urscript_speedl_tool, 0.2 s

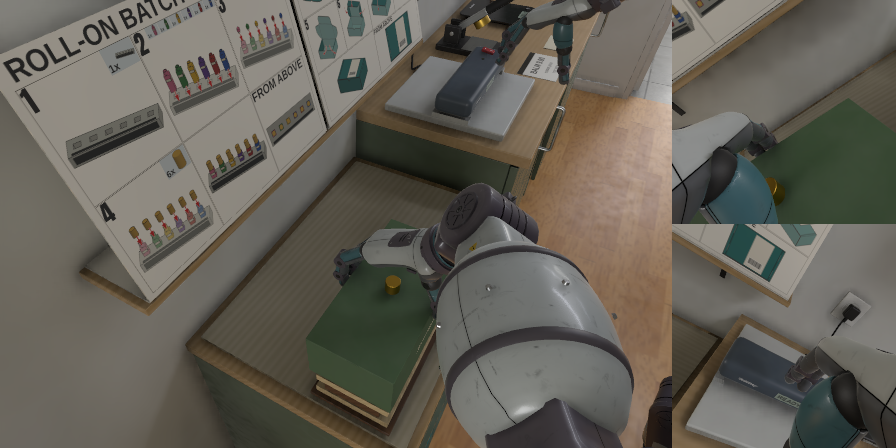R 426 500 989, -3 100 2, -78 -4 63, 119, tips 21 -14 152, 30 130 154, 6 130 155. L 78 610 458, 0 100 1, 86 0 -51, 119, tips 21 20 148, 31 -139 148, 7 -137 151. Camera 783, -1 70 71, 100 2 0

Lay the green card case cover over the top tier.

speedl(in_tool([0.000, 0.000, 0.000, 0.00, 0.00, 0.00]), a=5) # right
rq_move(0) # right
set_thumb([0.000, 0.000, 0.000]) # right
set_index([0.000, 0.000, 0.000]) # right
set_middle([0.000, 0.000, 0.000]) # right
speedl(in_tool([0.000, -0.003, 0.030, 0.00, 0.00, 0.00]), a=5) # left
rq_move(0) # left
set_thumb([0.000, 0.000, 0.000]) # left
set_index([0.000, 0.000, 0.000]) # left
set_middle([0.000, 0.000, 0.000]) # left
